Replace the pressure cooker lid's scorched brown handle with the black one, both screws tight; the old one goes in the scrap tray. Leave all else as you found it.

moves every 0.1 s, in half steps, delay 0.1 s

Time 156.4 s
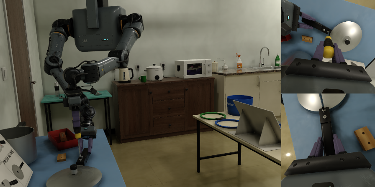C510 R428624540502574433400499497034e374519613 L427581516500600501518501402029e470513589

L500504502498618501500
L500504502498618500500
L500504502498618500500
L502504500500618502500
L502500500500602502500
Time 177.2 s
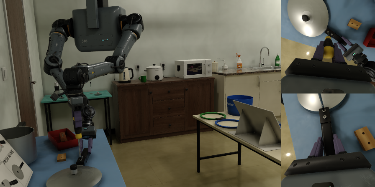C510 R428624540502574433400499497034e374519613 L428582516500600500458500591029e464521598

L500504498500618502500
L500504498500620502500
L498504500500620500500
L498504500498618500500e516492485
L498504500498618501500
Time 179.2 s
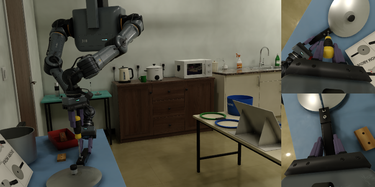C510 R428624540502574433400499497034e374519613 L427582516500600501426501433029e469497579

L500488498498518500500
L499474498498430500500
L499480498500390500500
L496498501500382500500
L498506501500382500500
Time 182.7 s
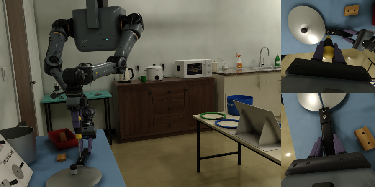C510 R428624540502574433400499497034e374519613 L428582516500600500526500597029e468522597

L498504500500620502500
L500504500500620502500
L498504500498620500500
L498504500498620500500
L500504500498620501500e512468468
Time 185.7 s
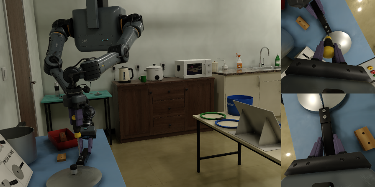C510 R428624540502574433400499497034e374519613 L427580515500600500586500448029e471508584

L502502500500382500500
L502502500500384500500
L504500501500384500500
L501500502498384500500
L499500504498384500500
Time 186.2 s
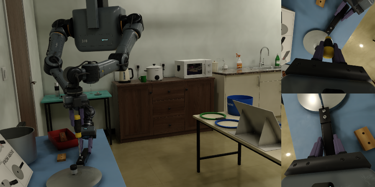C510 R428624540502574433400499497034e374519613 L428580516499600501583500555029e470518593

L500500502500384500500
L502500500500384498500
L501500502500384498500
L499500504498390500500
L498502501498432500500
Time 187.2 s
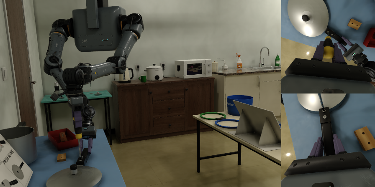C510 R428624540502574433400499497034e374519613 L428582516501600500458500591029e466522598

L502504500500500502500
hold
hold
L500504500500548500500
L500504500500594500500
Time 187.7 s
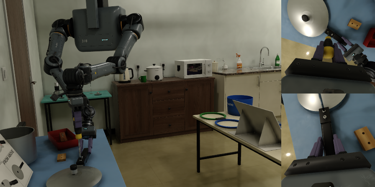C510 R428624540502574433400499497034e374519613 L428582516500600500458500591029e466522598

L500504500500610502500
L498504500500612502500e515494487
L498504500500612500500
L498504501498612500500
L498504501500612502500
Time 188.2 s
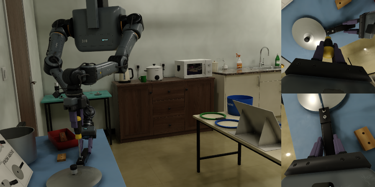C510 R428624540502574433400499497034e374519613 L428582516500600500551500586029e469520595

L500504502500612502500
L500504502500612500500
L498504501498612500500e509466469
L500504500500612500500
L500504500500610502500
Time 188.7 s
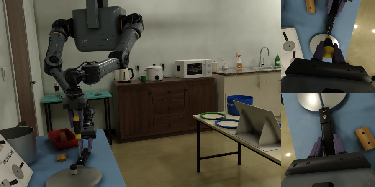C510 R428624540502574433400499497034e374519613 L427582516500600500600500498029e471514589

L500504502500610502500
L500504502498612500500
L500504502500612500500
L500502500500594500500
L500488500500516500500
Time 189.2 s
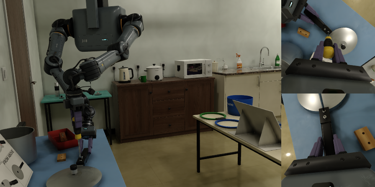C510 R428624540502574433400499497034e374519613 L427582516500600501547501412029e471503581

L500474500498434500500
L500482498498396500500
L499498498500390500500
L498506500500390500500
L500504498500390500500
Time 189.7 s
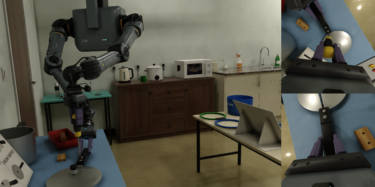C510 R428624540502574433400499497034e374519613 L427579516500600500583500444029e472507583

L502504500500390500500
L502502500498390500500
L501502502498390500500
L502502500500392500500
L502502500500392500500
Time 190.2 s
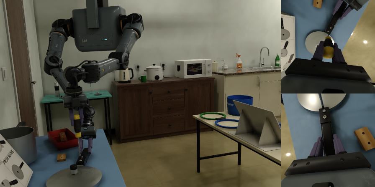C510 R428624540502574433400499497034e374519613 L428580516500600500589500545029e470517592

L501500502498390500500
L501500502498390500500
L500500502500392500500
L500500502500392500500
L500502502500398498500
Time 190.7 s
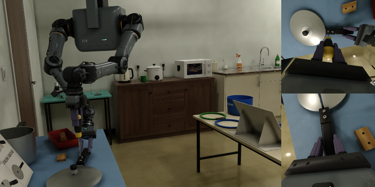C510 R428624540502574433400499497034e374519613 L428580516499600500506500600029e468522597

L500502502499438498500
L498502500498480500500
L502510500
L500512500
L500510500
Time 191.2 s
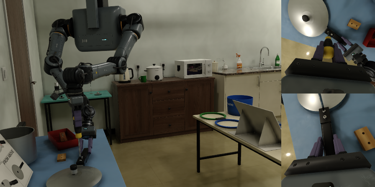C510 R428624540502574433400499497034e374519613 L428581516500600500458500591029e467522599

hold
L500504500500500500500
hold
hold
L502506500500544500500
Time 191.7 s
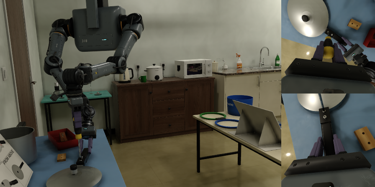C510 R428624540502574433400499497034e374519613 L428582516500600500458500591029e466522598

L500508500500588500500
L500508500500604500500e517498490
L500508500498606500500e516494485
L502508500500608502500e514490485
L502508500498606501500e513486481
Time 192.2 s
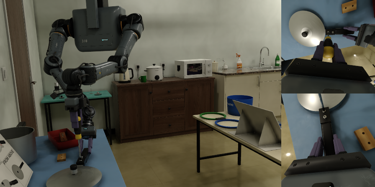C510 R428624540502574433400499497034e374519613 L428582516500600500528500596029e469520596

L500508500498606501500e511484478
L498508500498608500500
L498508500498608500500
L500508500498608501500
L500508500498608501500
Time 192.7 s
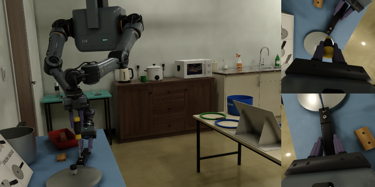C510 R428624540501574433400499497034e374519613 L427582516500600501596499529029e470514589

L500508502498600501500
L500508502498564501500
L500508502498526500500
hold
hold
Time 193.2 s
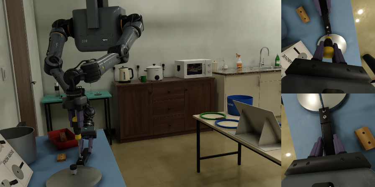C510 R428624540501574433400500498034e374519613 L427582515500600501594500465029e471507584

L501506502498496501500
L500500500498482501500
L500482498498454500500
L500464498500428500500
L503472505500412502500
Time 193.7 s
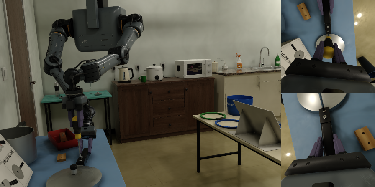C510 R428624540502574433400499497034e374519613 L427581515500600500598500481029e471510585

L503490511500402500500
L503500515500396498500
L500500516500396500500
L500502518498398500500
L502502519498398500500
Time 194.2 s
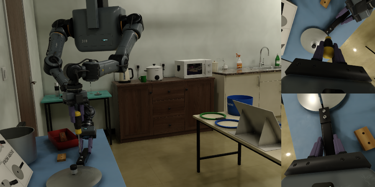C510 R428624540502574433400499497034e374519613 L428577519499600500566500575029e469523597

L499500520500396500500
L499500520500396500500
L499500512500396500500
L501500506500404500500
L500500502500442498500
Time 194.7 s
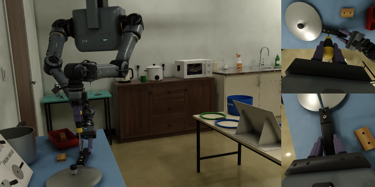C510 R428624540502574433400499497034e374519613 L428577523500600500483500598029e469528604

L500500500500482498500
L500500498500498500500
L500500500
hold
L500510500
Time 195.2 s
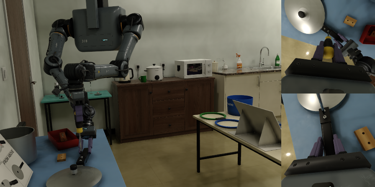C510 R428624540502574433400499497034e374519613 L428577523500600500458500591029e469528604

L502518500
L502518500
L500516500
L500508500
hold
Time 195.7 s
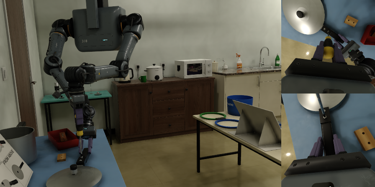C510 R428624540502574433400499497034e374519613 L428581523500600500458500591029e469528604

hold
L500504500500550500500
L499506498500600500500
L499506498500616502500
L496506499498618501500
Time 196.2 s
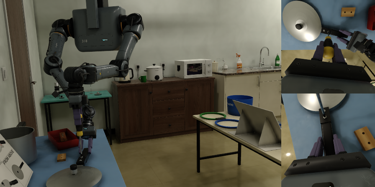C510 R428624540502574433400499497034e374519613 L428581522500600501504499600029e469527603

L496506501498620501500
L496506499500620502500
L498506501500618502500e506480475
L498504501500618502500
L498504501500618502500
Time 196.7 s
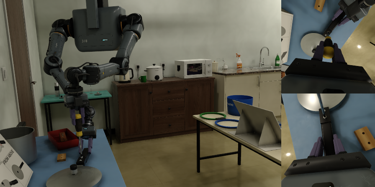C510 R428624540502574433400499497034e374519613 L427581522500600500592500540029e470523598

L498504501500620502500
L497504503500620502500
L499504504500618502500
L500504502500618502500
L500504502500618500500
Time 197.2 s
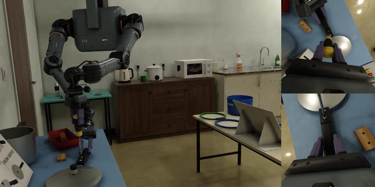C510 R428624540502574433400499497034e374519613 L427581522500600500575500434029e472515590

L500504502500618500500
L501504502500618500500
L501504502498618500500
L501504502498618500500
L502504500500618500500
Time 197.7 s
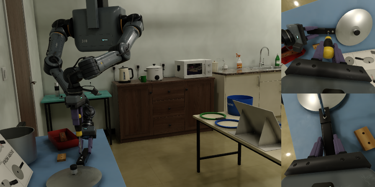C510 R428624540502574433400499497034e374519613 L427581523500600501473501404029e473506582

L502504500500618500500
L502504500498616500500
L500500500498600501500
L500488498498518500500
L499474498498430500500
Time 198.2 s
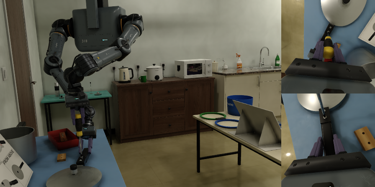C510 R428624540502574433400499497034e374519613 L427581523500600501405500468029e474501579

L496480499498390500500
L495498503500384500500
L495506503500382500500
L499506498500382500500e497524514
L499504496500382500500
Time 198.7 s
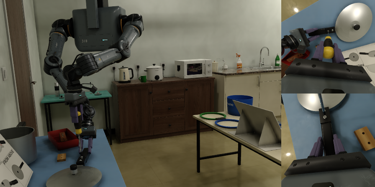C510 R428624540502574433400499497034e374519613 L426578523500600500480500402029e473504581

L500504500500382500500
L500500498500382500500
L502502499500384500500
L500502498500384500500
L502502499500382500500
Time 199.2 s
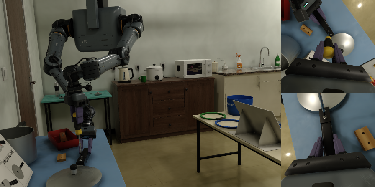C510 R428624540502574433400499497034e374519613 L427579522500600500579500439029e472510585

L504500499498382500500
L502500500498382500500
L502500500500384500500
L502500500500384500500
L502500500498384500500
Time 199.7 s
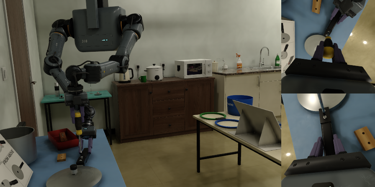C510 R428624540502574433400499497034e374519613 L427579522499600501589500545029e470520595

L501500502498384500500
L501500502498384500500
L501500502500382500500
L501500502500382500500
L500500502498392500500
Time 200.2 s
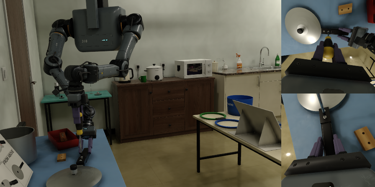C510 R428624540502574433400499497034e374519613 L428579523499600500497500600029e469527602

L500504502499434498500
L500506502500478498500
L500508500
L500512500
hold
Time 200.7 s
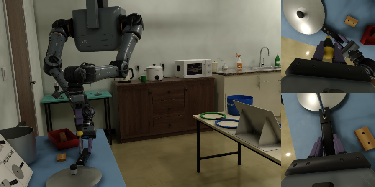C510 R428624540502574433400499497034e374519613 L428581523501600500458500591029e469528603

L500504500
hold
hold
L500504500500550502500
L500504498500600502500
L500504500500618502500e506490485
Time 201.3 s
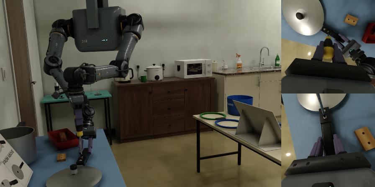C510 R428624540502574433400499497034e374519613 L428581523501600500472500596029e469527603

L498504500498620501500
L498504500500620502500
L496504499500618500500
L498504501500618500500
L498504501500620502500e509472469
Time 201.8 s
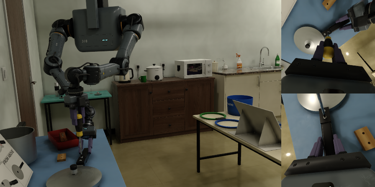C510 R428624540502574433400499497034e374519613 L427581522500600500573499568029e470523598

L498504501500620502500
L498504501500620502500
L499504504500620502500
L499504504500618502500
L499504504500618500500
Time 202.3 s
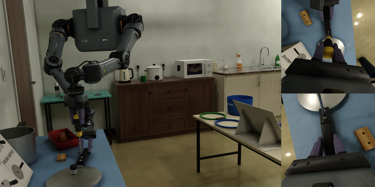C510 R428624540502574433400499497034e374519613 L427581522500600500593500463029e472514589

L500504502500618500500
L500504502500618500500
L501504502500618500500
L501504502500618500500
L502504500500618500500
